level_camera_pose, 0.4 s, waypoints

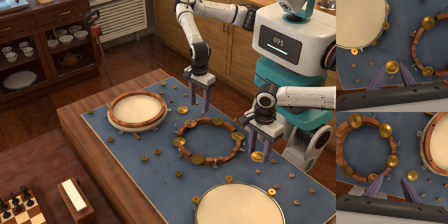R 91 865 1122, 0 100 -1, -68 1 73, 64. L 277 864 822, 1 100 0, -60 1 80, 49. Base. Camera 953, -3 62 78, 100 5 0
R523716531500600499432501573064 L569716456501600500440501580049 B500500500

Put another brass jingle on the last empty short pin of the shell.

R507719545500600500448500585064 L550717468500600500442500582043
